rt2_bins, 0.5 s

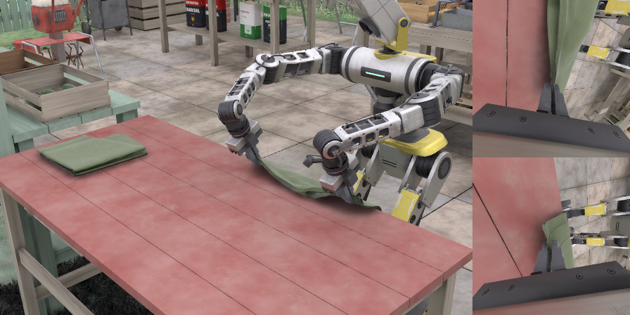R 504 -159 848, -47 2 -89, -89 -1 47, 5. L 504 220 849, -46 2 -89, -89 -1 46, 4. Base. Camera 1672 1105 1609, -60 -69 -40, -75 66 -3

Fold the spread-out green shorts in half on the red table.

0 128 128 128 128 129 128 245 128 128 128 128 128 128 255 190 128 128
